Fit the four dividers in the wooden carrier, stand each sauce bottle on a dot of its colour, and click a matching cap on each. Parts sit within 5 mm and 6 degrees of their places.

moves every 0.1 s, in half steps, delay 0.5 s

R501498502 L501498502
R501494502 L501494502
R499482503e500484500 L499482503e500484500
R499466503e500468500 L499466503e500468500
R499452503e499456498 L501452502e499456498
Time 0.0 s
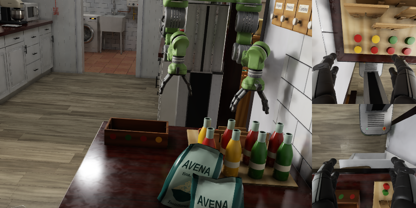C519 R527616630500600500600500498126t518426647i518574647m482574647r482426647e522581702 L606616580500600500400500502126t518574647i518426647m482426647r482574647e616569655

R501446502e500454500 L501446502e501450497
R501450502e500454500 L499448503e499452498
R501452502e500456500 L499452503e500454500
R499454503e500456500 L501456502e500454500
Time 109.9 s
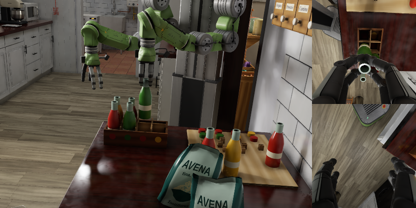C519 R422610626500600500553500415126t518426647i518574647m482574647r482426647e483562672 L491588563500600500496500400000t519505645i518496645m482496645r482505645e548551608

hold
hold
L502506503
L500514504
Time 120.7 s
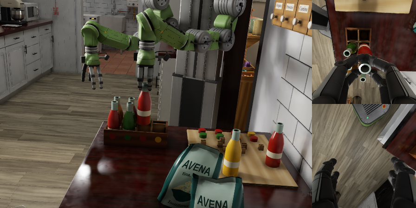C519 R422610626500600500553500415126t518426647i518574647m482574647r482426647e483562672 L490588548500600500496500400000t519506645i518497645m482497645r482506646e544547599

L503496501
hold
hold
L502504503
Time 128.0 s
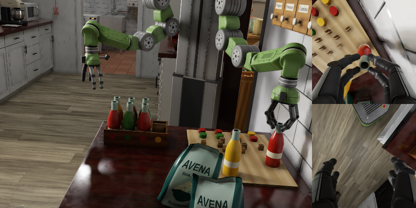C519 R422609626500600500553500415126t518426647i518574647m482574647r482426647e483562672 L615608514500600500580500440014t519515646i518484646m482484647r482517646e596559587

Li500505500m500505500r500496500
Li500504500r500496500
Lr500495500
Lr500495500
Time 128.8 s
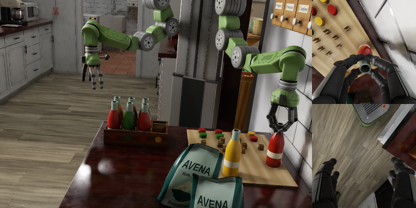C519 R422609626500600500553500415126t518426647i518574647m482574647r482426647e483562672 L615610514500600500580500440002t519512647i518494647m482495647r482509647e596560587

L497488502t500478488i500531478m500534477r500467478
L492482503498502501500
L484478505498504501500t499476485i500535473m500537472r500463474
L468474509500508500500t499473482i500539468m500540467r500460469
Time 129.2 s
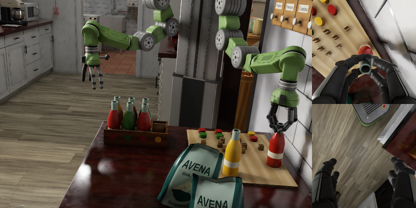C519 R422609626500600500553500415126t518426647i518574647m482574647r482426647e483562672 L615610514500600500580500440000t519509645i518498646m482496646r482507646e596560587

L451468509500510500500t499470480i500542464m500543463r500457465
L434462511500516500500
L422460516500520500500t500471480
L414454521500522500500
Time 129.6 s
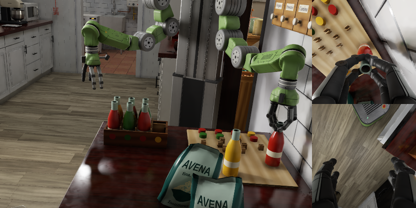C519 R423609626500600500553500415126t518426647i518574647m482574647r482426647e483562672 L614608514500600500579500439000t519508645i518498645m482497646r482507646e595560588

L409450524500522500500
L408450527500524500500
L407454532501524502500
L406464538501524502500m500542463
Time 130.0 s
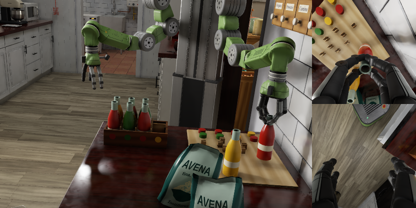C519 R423609626500600500553500415126t518426647i518574647m482574647r482426647e483562672 L603602515500600500573500432000t519507645i518498645m482498646r482507646e591559589

L405474541501524502500
L404484543503524501500
L405490548503524501500
L405496552500524500500
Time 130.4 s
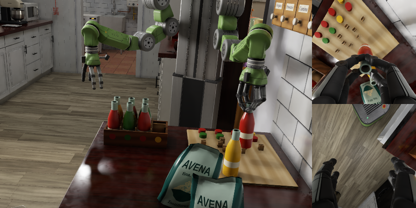C519 R422609626500600500553500415126t518426647i518574647m482574647r482426647e483562672 L584593520500600499560499420000t519507645i518498645m482498646r482507646e584555594

L406498554500524500500
L407496556501524502500
L409496557501524502500
L410496556501524502500
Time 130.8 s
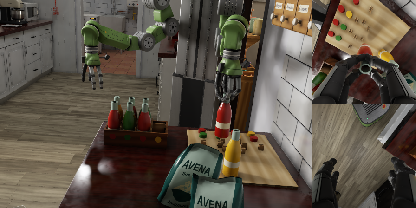C519 R422609626500600500553500415126t518426647i518574647m482574647r482426647e483562672 L566589528500600500548500412000t519507645i518498645m482498646r482507646e577552600

L411498558501524502500
L411498558501524502500
L414496559501524502500
L418496554499522503500
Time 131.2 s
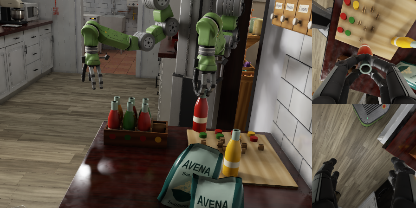C519 R422609626500600500553500415126t518426647i518574647m482574647r482426647e483562672 L543588540500600500529500404000t519507645i518498645m482498646r482507646e572552607

L427496548499520503500
L441496537500516500500
L458496527500512500500
L475498516501506502500
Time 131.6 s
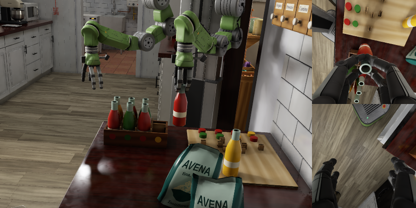C519 R422609626500600500553500415126t518426647i518574647m482574647r482426647e483562672 L524589552500600500512500401000t519507645i518498645m482498646r482507646e566553611

L488496507
L498494504
L502496503
L502496503500502500500
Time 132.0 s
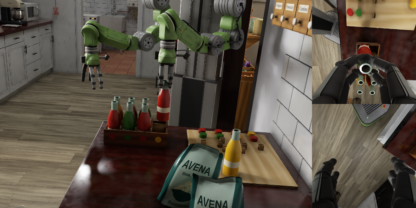C519 R422610626500600500553500415126t518426647i518574647m482574647r482426647e483562672 L509588561501600500498500400000t519507645i518498645m482498646r482507646e561553613

hold
L503496501
hold
hold
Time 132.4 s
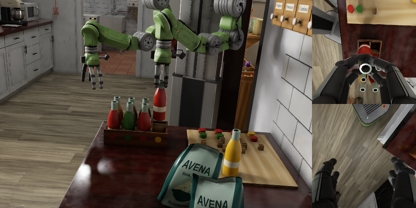C519 R422610626500600500553500415126t518426647i518574647m482574647r482426647e483562672 L506588563500600500496500400000t519507645i518498645m482498646r482507646e559553613

Le504492502
L506496501
hold
hold
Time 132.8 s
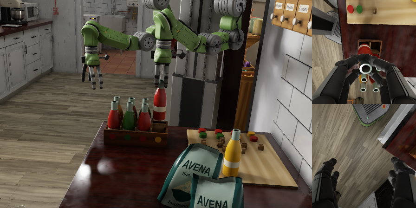C519 R422610626500600500553500415126t518426647i518574647m482574647r482426647e483562672 L506588563500600500495500400000t519507645i518498645m482498646r482507646e559552613

L503498501
hold
L502502503
L501510506
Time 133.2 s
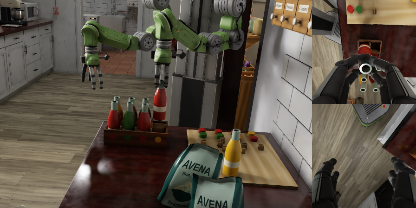C519 R422610626500600500553500415126t518426647i518574647m482574647r482426647e483562672 L507588563500600500496500400000t519507645i518498645m482498646r482507646e559552613

L503518508498500501500e502514503
L503524505e505516504
L504530502e505514504
L503530501e505512504
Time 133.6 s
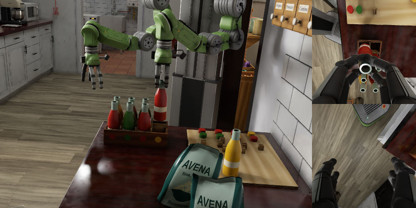C519 R422610626500600500553500415126t518426647i518574647m482574647r482426647e483562672 L507589563500600500496500400000t519507645i518498645m482498646r482507646e559552613

L503536501
L501546502
L501550502
L501546502
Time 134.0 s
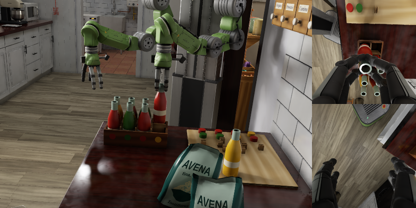C519 R422610626500600500553500415126t518426647i518574647m482574647r482426647e483562672 L507594564500600500495500400000t519507645i518498645m482498646r482507646e560555614

L504536502
L504524502
L504514502
hold
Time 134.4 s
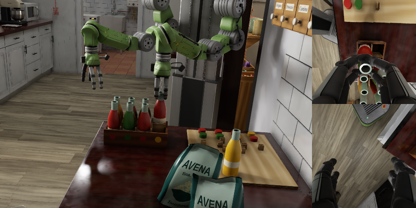C519 R422610626500600500553500415126t518426647i518574647m482574647r482426647e483563672 L507603563500600500496500400000t519507645i518498645m482498646r482507646e561559615

hold
hold
L501506502t499472481i500541465m500542464
L501508502t499480488i500530478m500530477r500468478
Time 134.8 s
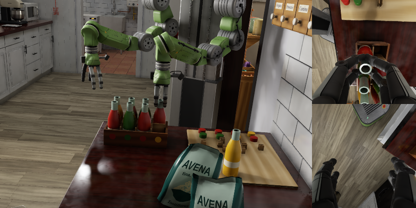C519 R422610626500600500553500415126t518426647i518574647m482574647r482426647e483563672 L507610563500600500496500400000t519507645i518498645m482498646r482507646e562565616

L502508503t499499498i500504495m500504494r500493494
Lt500513502i500483501m500483501r500513501
L504496502t500514502i500481501m500482501r500515501
L504476502t500513502i500483502r500515502
L504450502i500491501m500492501r500509501
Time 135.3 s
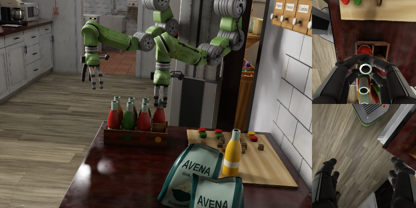C519 R422610626500600500553500415126t518426647i518574647m482574647r482426647e482563672 L507611563499600499496499400000t519507645i518498645m482498646r482507646e562565615

L504436502r500503501
L512440493t500500501
L524458478t500499500
L540478458
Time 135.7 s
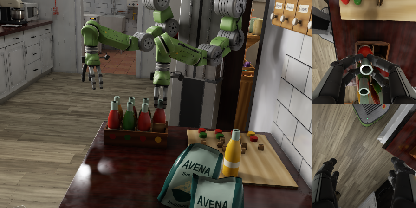C519 R422610626500600500553500415126t518426647i518574647m482574647r482426647e482563672 L507611563500600499496499400014t519517646i518487645m482486646r482514645e562565615

L557492441
L569500429
L574502423
L578502421
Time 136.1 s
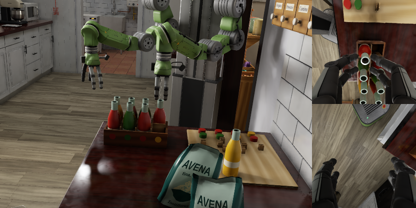C519 R422610626500600500553500415126t518426647i518574647m482574647r482426647e483563672 L508599563499600499496499400028t519523647i518478646m482478646r482522647e561559615

L578500421
L576502422
L575502420
L575500420
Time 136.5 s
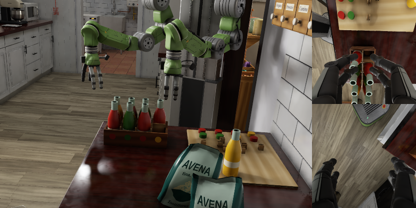C519 R422610626500600500553500415126t518426647i518574647m482574647r482426647e482563672 L518597551500600500496500400027t519522646i518478646m482478647r482522647e563556610

L577500419
L578500421e519478441
L576502422e521474440
L576504422
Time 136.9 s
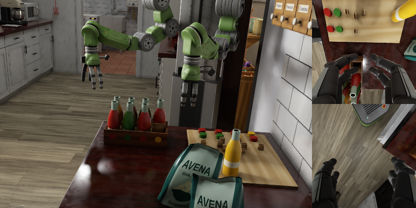C519 R422609626500600500553500415126t518426647i518574647m482574647r482426647e483563672 L534597534499600500495500400027t519522646i518478646m482478647r482522647e566554601

L573508424
L562512433
L552516444
L537514461
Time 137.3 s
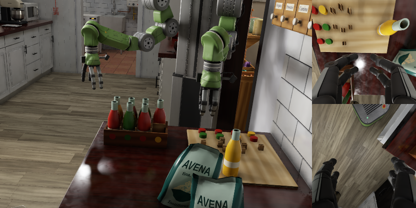C519 R422609626500600500553500415126t518426647i518574647m482574647r482426647e483563672 L550598516500600501496501400027t519522646i518478646m482478647r482522647e570551589

L521508477
L509502492
L503498501
hold
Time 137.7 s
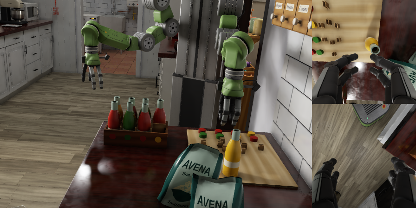C519 R422609626500600500553500415126t518426647i518574647m482574647r482426647e483563672 L565600500499600501496501400027t519522646i518478646m482478647r482522647e575546576

hold
hold
hold
L497500502
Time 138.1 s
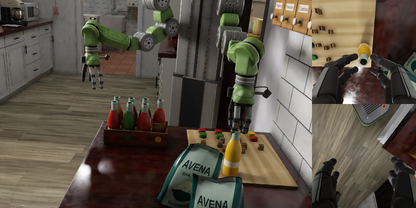C519 R422609626500600500553500415126t518426647i518574647m482574647r482426647e483563672 L571602493500600500496500400027t519522646i518478646m482478647r482522647e578544570

hold
L498498504
hold
hold
